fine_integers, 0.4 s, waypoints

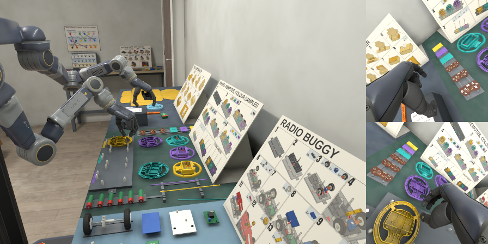R 420 98 69, 0 -2 -100, 100 -9 0, 13, tips 15 32 124, 24 60 125, 7 61 125, -10 40 66, -21 39 60. L 505 332 125, 0 0 -100, -100 1 0, 44, tips 15 -8 119, 15 -89 123, 6 -43 74, -10 -40 66, -22 -39 60. Base. Camera 492 -911 473, 15 93 -34, 99 -17 -2
41957,9835,6890,23074,21106,-173,1301,1463,3243,12431,2399,6025,12484,674,6062,12471,-966,4039,6618,-2099,3875,5970,50472,33184,12496,22096,-22317,-12,4363,1529,-752,11939,1498,-8904,12348,618,-4326,7417,-992,-4010,6618,-2159,-3946,5993,0,0,0

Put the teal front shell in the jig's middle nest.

46291,892,7063,23801,20441,-66,1295,1476,3235,12429,2397,5988,12483,678,6039,12465,-973,3977,6539,-2073,3867,5974,50493,33149,12496,22096,-22319,-20,1909,1676,-2388,10556,1612,-7395,10887,601,-4338,7443,-992,-4002,6672,-2095,-3868,6055,15,-17,-2
